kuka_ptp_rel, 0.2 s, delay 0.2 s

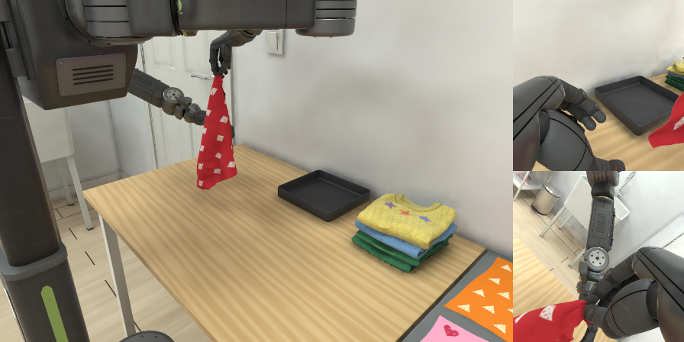R joints 90 41 -91 114 114 -48 -34, 411 3 1147, -2 17 -99, -12 98 17, 0, tips 14 38 102, 18 49 106, 4 49 106, -11 42 102, -23 44 92. L joints 48 53 -88 98 117 -5 -7, 475 94 926, -11 -71 -70, -95 28 -12, 40, tips 13 -13 105, 18 -66 105, 3 -67 105, -11 -68 102, -23 -69 92. Torso joints 849. Base. Camera -179 -772 1311, 62 67 -42, 73 -68 -1

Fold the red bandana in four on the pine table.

L: PTP_REL {A1 0.09, A2 0.00, A3 -0.13, A4 0.01, A5 -0.13, A6 0.06, A7 0.18}
L: GRIP(41.9)
